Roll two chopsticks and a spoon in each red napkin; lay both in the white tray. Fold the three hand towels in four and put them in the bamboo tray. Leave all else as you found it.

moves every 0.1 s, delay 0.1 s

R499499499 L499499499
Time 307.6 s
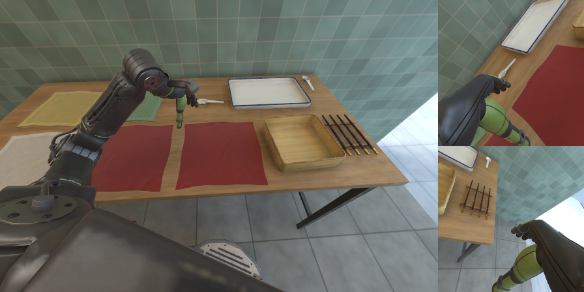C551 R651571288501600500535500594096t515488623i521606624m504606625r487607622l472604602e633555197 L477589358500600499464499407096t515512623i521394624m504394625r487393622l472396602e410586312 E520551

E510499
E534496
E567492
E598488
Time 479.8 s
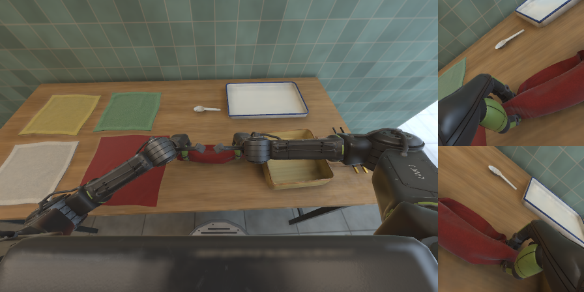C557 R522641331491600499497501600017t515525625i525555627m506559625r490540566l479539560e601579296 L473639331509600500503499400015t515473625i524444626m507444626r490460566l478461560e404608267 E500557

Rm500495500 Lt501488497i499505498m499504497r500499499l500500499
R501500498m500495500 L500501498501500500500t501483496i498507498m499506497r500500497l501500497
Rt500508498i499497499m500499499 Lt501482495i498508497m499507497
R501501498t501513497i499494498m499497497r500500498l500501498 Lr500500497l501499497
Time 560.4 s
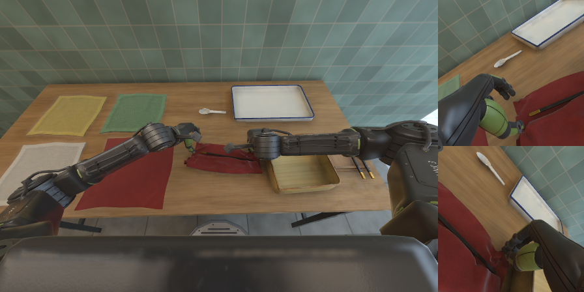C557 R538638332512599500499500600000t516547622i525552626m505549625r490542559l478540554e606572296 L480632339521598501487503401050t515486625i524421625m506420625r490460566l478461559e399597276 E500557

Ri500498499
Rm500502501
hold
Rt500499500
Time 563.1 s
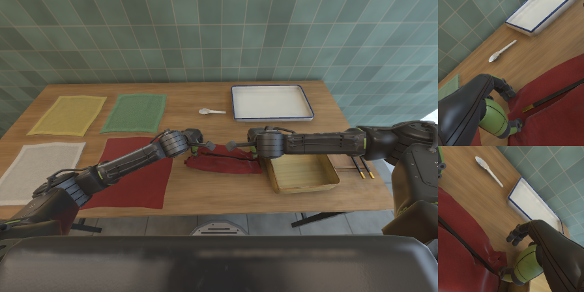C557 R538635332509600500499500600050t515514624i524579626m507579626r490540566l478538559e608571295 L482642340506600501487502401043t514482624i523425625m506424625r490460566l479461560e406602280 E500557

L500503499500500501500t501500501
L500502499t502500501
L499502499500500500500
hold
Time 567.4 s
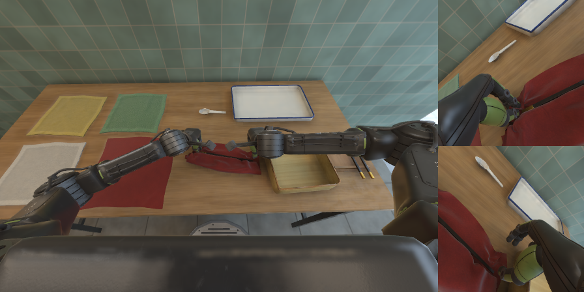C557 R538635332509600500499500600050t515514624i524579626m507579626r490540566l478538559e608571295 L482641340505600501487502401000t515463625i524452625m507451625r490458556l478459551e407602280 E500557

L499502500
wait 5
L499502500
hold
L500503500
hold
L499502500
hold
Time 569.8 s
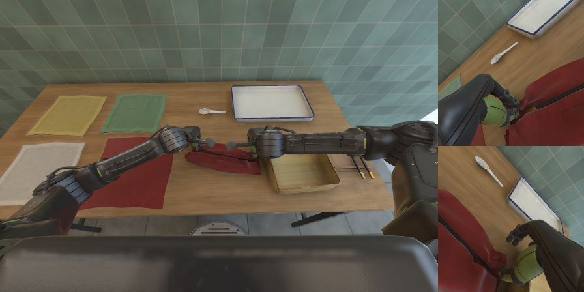C557 R538635332509600500499500600050t515514624i524579626m507579626r490540566l478538559e608571295 L482638340505600501487502401000t515463625i524452625m507451626r490457556l478458551e407601281 E500557

hold
hold
R500502499500496499500e501497500
R500506499501492498500e502497499
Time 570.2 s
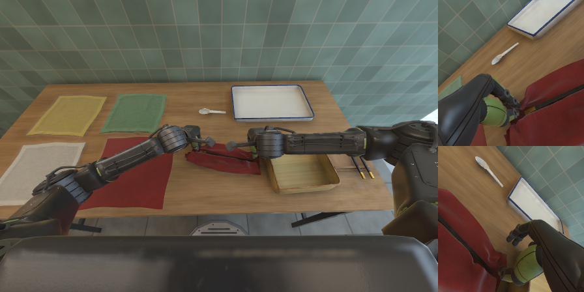C557 R538636332509600500497500600050t515514624i524579626m507579626r490540566l478538559e608571295 L482638340505600501487502401000t515463625i524452625m507451626r490457556l478458551e407601281 E500557

R501508500502491498500
R501508499501492498500
R501507498500494499500
R500507498500496500500
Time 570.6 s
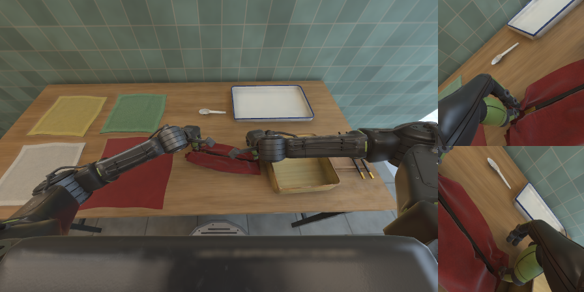C557 R538640332512599503485499599050t515514624i524579626m507579626r490540566l478538559e609571293 L482638340505600501487502401000t515463625i524452625m507451626r490457556l478458551e407601281 E500557

R500507498501498500500
R499507497
R500504494
R500501491
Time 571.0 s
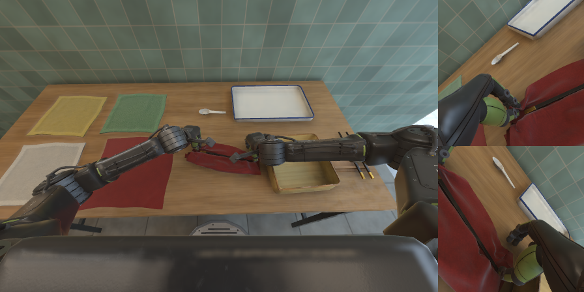C557 R538642330512599504483498599050t515514624i524579626m507579626r490540566l478538559e609573292 L482638340505600501487502401000t515463625i524452625m507451626r490457556l478458551e407601281 E500557

R500500490
R500500491
R500499494
hold
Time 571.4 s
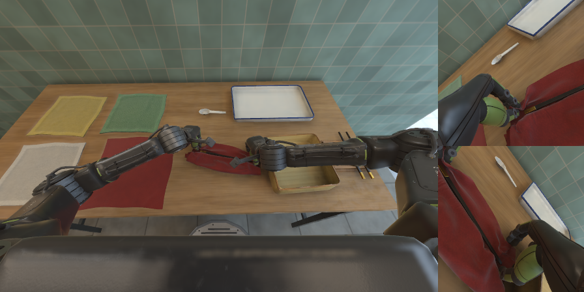C557 R538643327512599504483498599050t515514624i524579626m507579626r490540566l478538559e610574292 L482638340505600501487502401000t515463625i524452625m507451626r490457556l478458551e407601281 E500557

hold
hold
R500500498
R500501497
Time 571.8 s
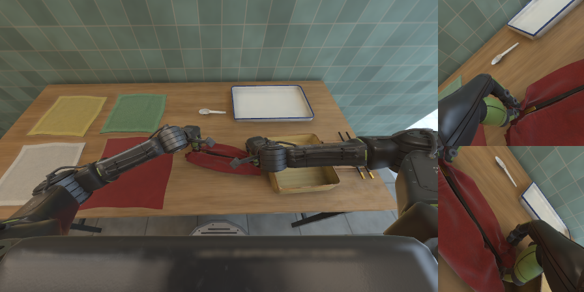C557 R538643327512599504483498599050t515514624i524579626m507579626r490540566l478538559e610574291 L482638340505600501487502401000t515463625i524452625m507451626r490457556l478458551e407601281 E500557

hold
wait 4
R500500499
hold
hold
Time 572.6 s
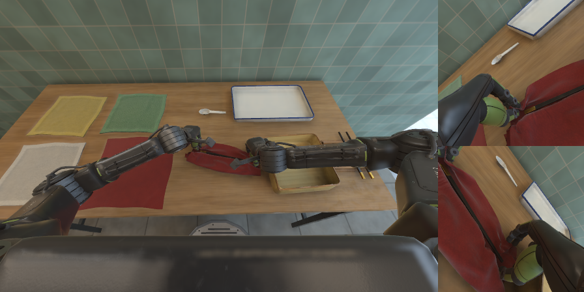C557 R538643327512599504483498599050t515515624i524579626m507579626r490540566l478538559e610574291 L482638340505600501487502401000t515463625i524452625m507451626r490457556l478458551e407601281 E500557

hold
R500501499t500499501
hold
R500502499
hold
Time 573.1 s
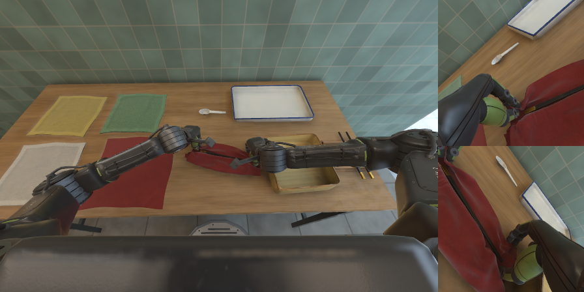C557 R538643327512599504483498599049t515515625i524579626m507579626r490540566l478538559e610574292 L482638340505600501487502401000t515463625i524452625m507451626r490457556l478458551e407601281 E500557

Rt500499500
hold
hold
Rt501499500
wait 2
R501502499t501505500i500494500m500494500
hold
Ri500494500m500494500
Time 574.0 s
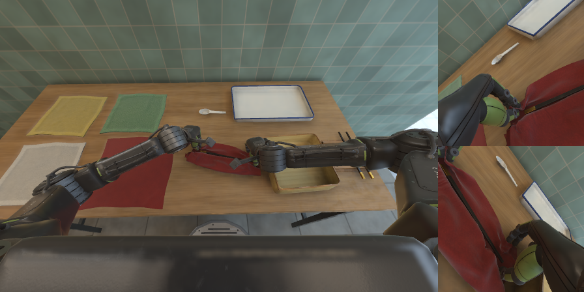C557 R538643327512599503483499599048t514515625i524578626m507578626r490540566l478538559e610574292 L482638340505600501487502401000t515463625i524452625m507451626r490457556l478458551e407601281 E500557

Rt501505500i500493500m500494500
Rt501505500i500493500m500494500 L500499500
Rt501505500i500493500m500494500
Rt501506500i500493500m500494500
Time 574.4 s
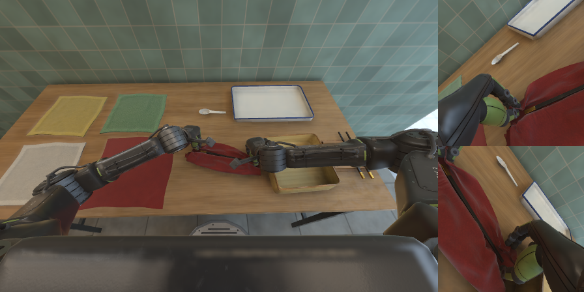C557 R538643327512599503483499599037t514517625i524569626m507569626r490540566l478538559e610574292 L482638341505600501487502401000t515463625i524452625m507451626r490457556l478458551e407601281 E500557

Rt501506500i500493500m500494500
Rt501507500i499492500m500494500
Rt501507499i499492499m500494499
Rt501507500i500491499m500494500
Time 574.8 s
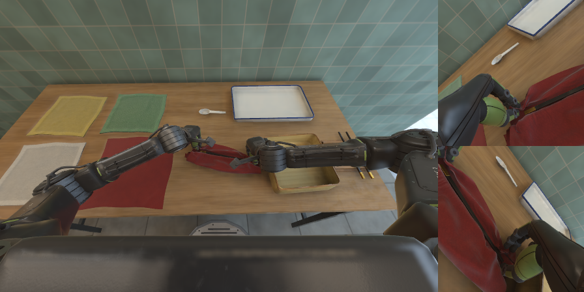C557 R538643327511599504483498599025t514522625i524561626m507562626r490540566l478538559e610574292 L482638341505600501487502401000t515463625i524452625m507451626r490457556l478458551e407601281 E500557

Rt501506500i500492499m500495500
Rt501506500i500493499m500495500
Rt501507500i500494499m500494500
Rt501508500i500495499m500494500
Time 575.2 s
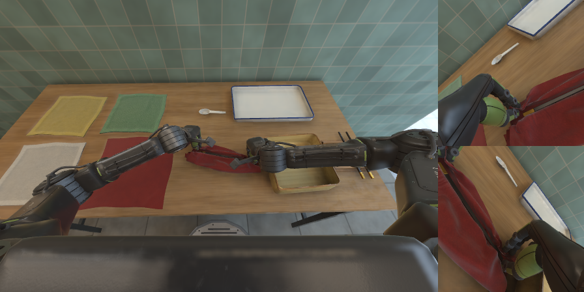C557 R538643327511599504483498599011t514527625i524552626m507555626r490540566l478538559e610574292 L482638341505600501487502401000t515463625i524452625m507451626r490457556l478458551e407601281 E500557

Rt501508499m500494499
Rt501509499
Rt501509499m500497500
Rt501509498i498496499m499497499
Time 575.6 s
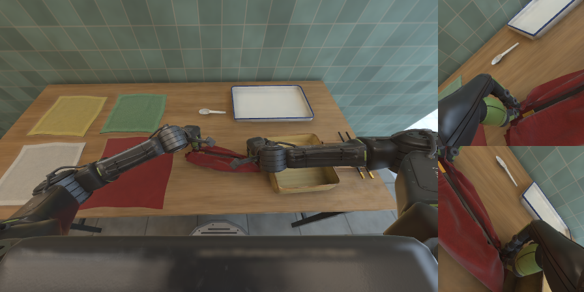C557 R538643327512599504483498599000t514533625i525548625m507548625r490540566l478538559e610574292 L482638341505600501487502401000t515463625i524452625m507451626r490457556l478458551e407601281 E500557

Rt502516495i497493497m499493496r500500498l501501498
Rt503522492i496491496m498490494r500500497l501501497
Rr500500497
Rm498491495r500500497l501500498
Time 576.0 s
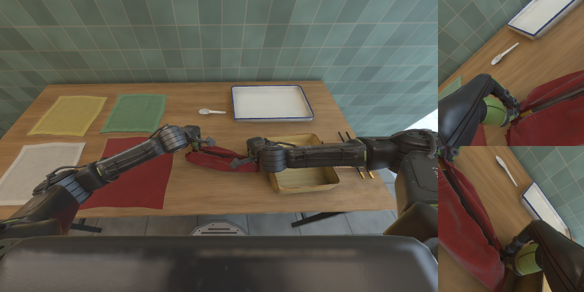C557 R538643327512599504483498599000t513534625i523546624m507548625r490540564l479539557e610574292 L482638341505600501487502401000t515463625i524452625m507451626r490457556l478458551e407601281 E500557

R501501500r500500497l500500498
R501502500r500500497l500500498
Rr500500497l500500498
R500502500r500501497l500501498
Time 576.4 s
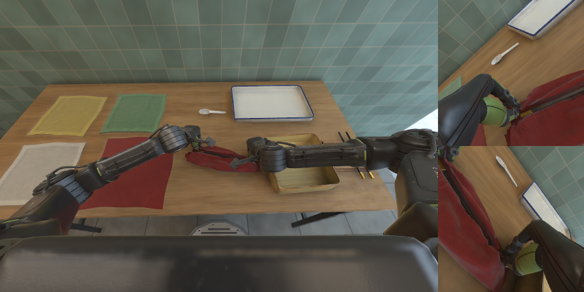C557 R538643327511599504483498599000t513534625i523546624m508548625r490540560l479539554e610574292 L482638341505600501487502401000t515463625i524452625m507451626r490457556l478458551e407601281 E500557

Rl500501498
hold
R501502501r499501499l500501499
hold
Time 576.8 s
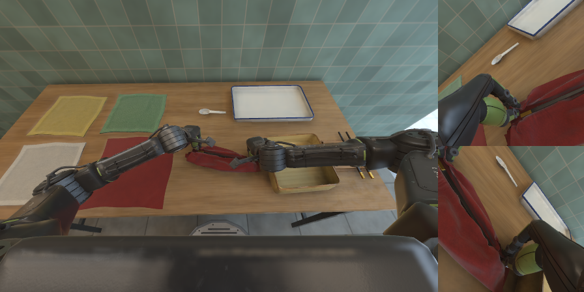C557 R538643328512599504483498599000t513534625i523546624m508548625r490541557l479541552e610574292 L482638341505600501487502401000t515463625i524452625m507451626r490457556l478458551e407601281 E500557

Rl500501499
R500502500r500501499
hold
R501502500r500501499
R501502501r500501499
hold
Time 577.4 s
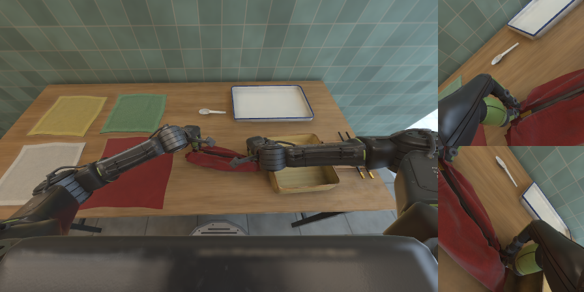C557 R538643328511599504483498599000t513534625i523546624m508548625r490542556l478542551e610574292 L482638341505600501487502401000t515463625i524452625m507451626r490457556l478458551e407601281 E500557

hold
R500501500
R500502500
R500502501
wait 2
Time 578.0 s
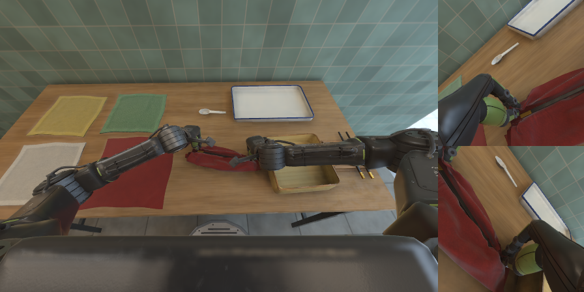C557 R538643328512599504483498599000t513534625i523546624m508548625r490543556l478542551e609574292 L482638341505600501487502401000t515463625i524452625m507451626r490457556l478458551e407601281 E500557

hold
R500502500
hold
hold
R501502500
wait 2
R500501500
R500499500
R501496500
R500493501
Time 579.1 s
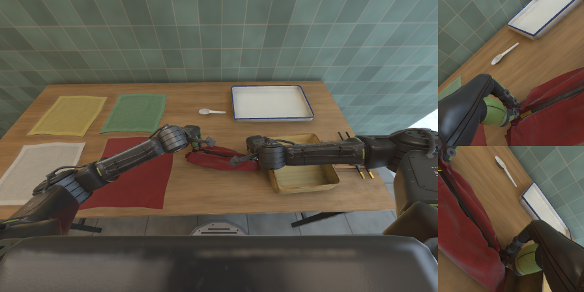C557 R538643329512599503483499599000t513534625i523546624m508548625r490543556l478542551e610574292 L482638341505600501487502401000t515463625i524452625m507451626r490457556l478458551e407601281 E500557

R500491501
R500490501500500499500
R500493500
hold
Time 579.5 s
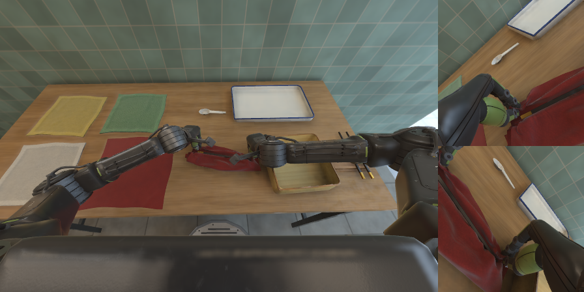C557 R538640329512599504483499599000t513534625i523546624m508548625r490543556l478542551e610573292 L482638340505600501487502401000t515463625i524452625m507451626r490457556l478458551e407601281 E500557

hold
hold
R500498500 L500498499
R500495500500501501500 L499495498
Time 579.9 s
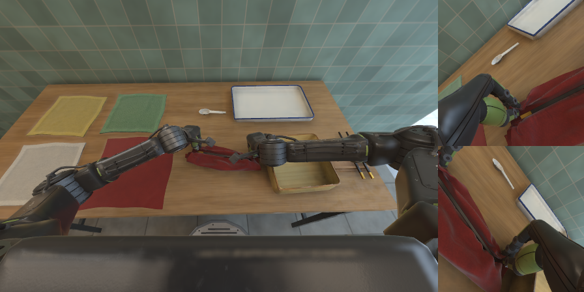C557 R538640329512599503483499599000t513534625i523546624m508548625r490543556l478542551e610572292 L482638340505600501487502401000t515463625i524452625m507451626r490457556l478458551e407601281 E500557

R500491500 L499492498500499500500
R499489500499501501500 L498490497499499499500
R499488500499501502500 L498489496499499499500
R499487501499502502500 L497488497499498499500
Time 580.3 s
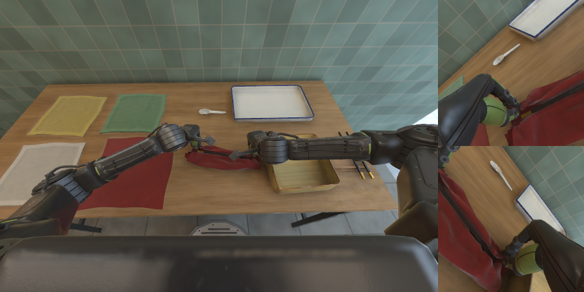C557 R538637330511599503484499599000t513534625i523546624m508548625r490543556l478542551e610571293 L481635340506600500488501401000t515463625i524452625m507451626r490457556l478458551e406600281 E500557

R499487501499502502500 L497487497
R498487501499502502500 L497487496500498500500
R498487502500502503500 L497487496500497500500
R498487502500503503500e501493502 L497487496499497499500
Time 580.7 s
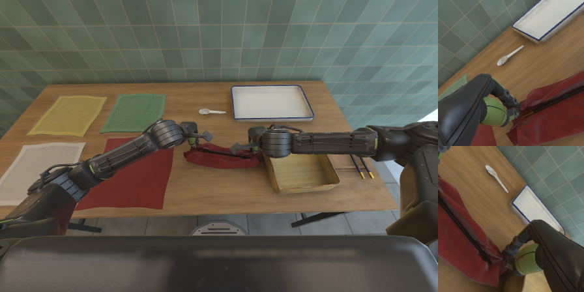C557 R537632331508600501487500599000t513534625i523546624m508548625r490543556l478542551e611569293 L480630338507600500491500400000t515462625i524452625m507451626r490457556l478458551e405599281 E500557

R498487501499503503500e501493502 L497487496499497499500
R497488501499503504500e501495501 L496488496500497500500
R497488502500503504500 L496488496500498500500
R497489502500504504500 L496488497500497499500
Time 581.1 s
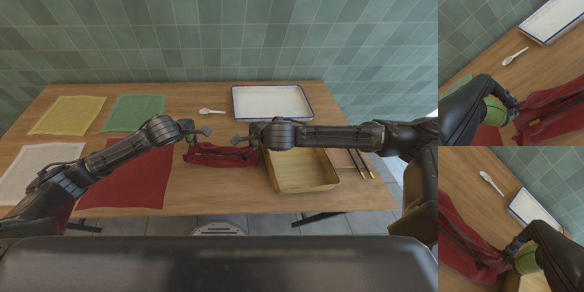C557 R536625332502600500492500600000t513534625i523546624m508548625r490543556l478542551e611566293 L478624337507600499496500400000t515462625i524452625m507451626r490457556l478458551e405597283 E500557

R498489502500504504500 L495489497500497499500
R498490502500503504500 L496490496500497500500
R498492501500503504500 L496491497500497500500
R498495501
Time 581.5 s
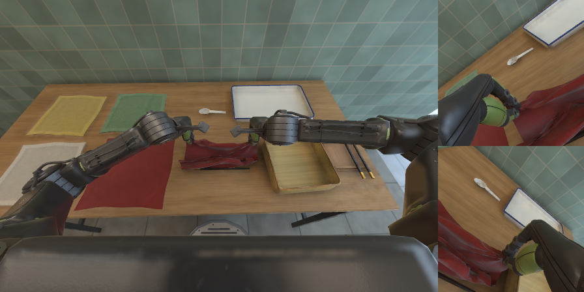C557 R535622333496600500497500600000t513534625i523546624m508548625r490543556l478542551e612565293 L477620336508600500500500400000t515462625i524452625m507451626r490457556l478458551e404596283 E500557

L499498499
R500499499
hold
hold
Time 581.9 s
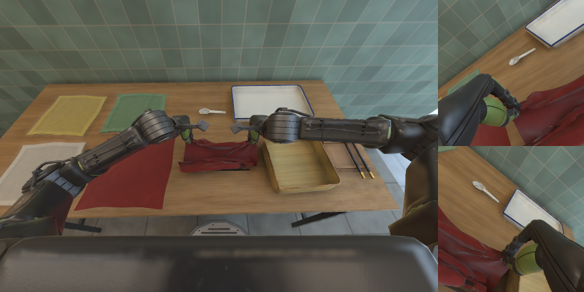C557 R534621333494600500499500600000t513534625i523546624m508548625r490543556l478542551e612565293 L476619335509600500501500400000t515462625i524452625m507451626r490457556l478458551e404596283 E500557

hold
hold
R500501504 L500501504501500500500
R500504509501500500500 L499504509
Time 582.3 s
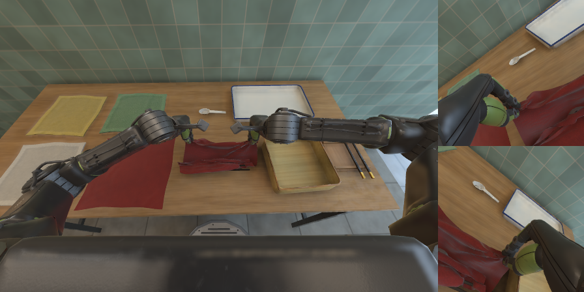C557 R534621333494600500499500600000t513534625i523546624m508548625r490543556l478542551e612565293 L476619336509600500501500400000t515462625i524452625m507451626r490457556l478458551e404596283 E500557

R499505512502500501500 L499506511502500500500e500497501
R499505512502500501500 L499506512502500501500
R499505513 L499505513502500501500
R499505514502500500500 L499505513502500500500
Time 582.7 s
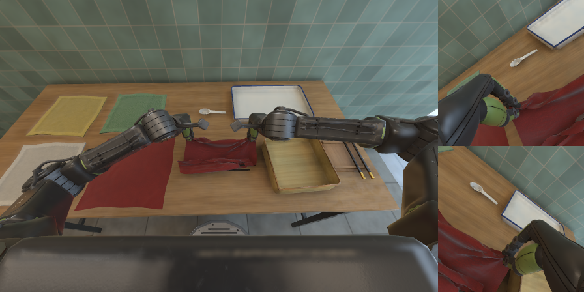C557 R534623339494600502499498600000t513534625i523546624m508548625r490543556l478542551e611566293 L476622341508600502501502400000t515462625i524452625m507451625r490457556l478458551e404596283 E500557

R499504514 L498504514502500500500
R499504515502500501500 L498504515502500500500
R499504516503500501500 L499503516502500500500
R499503516e494500505 L499503516503500501500
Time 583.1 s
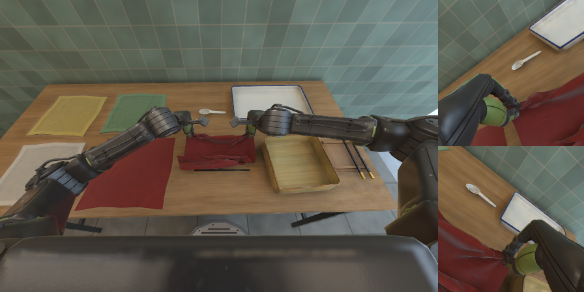C557 R534626346493600504499496600000t513534625i523546624m508548625r490543556l478542551e609568294 L475624347508600504501504400000t515462625i524452625m507451625r490457556l478458551e405596284 E500557

R499502516502500500500e494498506 L498502516
R499501516502500500500 L498502516502500500500
R499500517502500500500 L498501517502500500500
R498499517503500500500 L498500517503500500500
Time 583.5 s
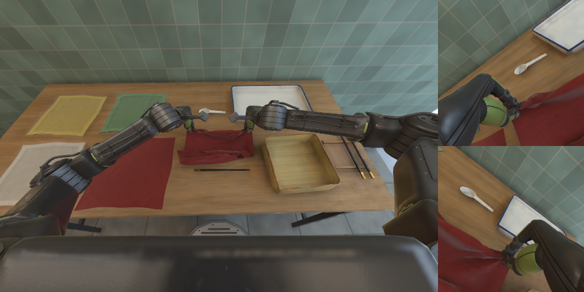C557 R534627353493600507499493600000t513534625i523546624m508548625r490543556l478542551e607568296 L475626355507599507501507400000t515463625i524452625m507451625r490457556l478458551e407596286 E500557

R498500516 L498500516
R498500516502500500500 L498500516502500500500
R498500515502500500500 L498500515502500500500
R498500515502500500500 L498501515502500500500
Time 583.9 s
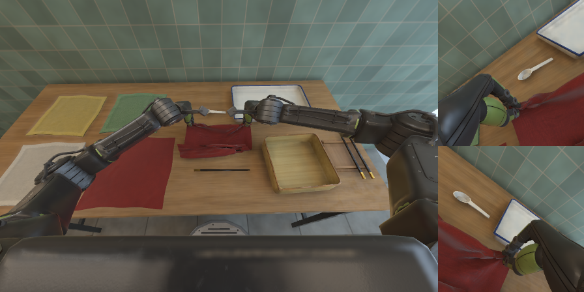C557 R533628361493599510499490599000t513534625i523546624m508548625r490543556l478542551e604568298 L474626363507599510501510401000t515463625i524452625m507451625r490457556l478458551e409595288 E500557

R498499514502500501500 L498500514502500500500
R498499513502500501500 L498499513502500500500
R498499512502500500500e493498505 L498499513502500500500
R498499511 L499499511502500500500
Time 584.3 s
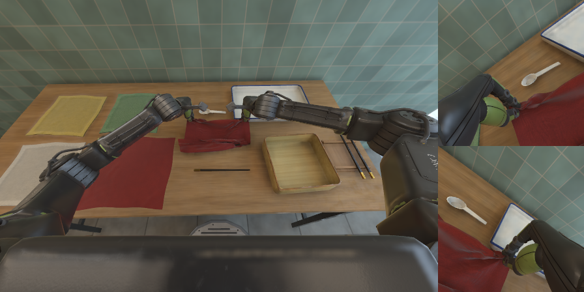C557 R532628369492599513499487599000t513534625i523546624m508548625r490543556l478542551e601569300 L473627371507599513501513401000t515463625i524452625m507451625r490457556l478458551e411595290 E500557

L499499506
R500499501
hold
hold
